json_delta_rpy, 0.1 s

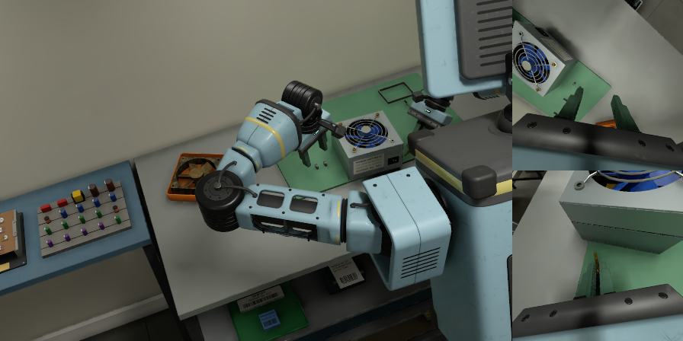R 529 -39 23, -27 60 -75, 91 41 0, 8. L 443 279 191, 13 -13 -98, -45 87 -17, 52. Base. Camera -572 575 1235, 69 -10 -71, -26 -96 -13

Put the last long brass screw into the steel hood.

{"right": {"position": {"x": 0.0, "y": 0.1, "z": 13.5}, "rotation": {"roll": 0.0, "pitch": -0.1, "yaw": 0.2}, "grip": 0.05}}
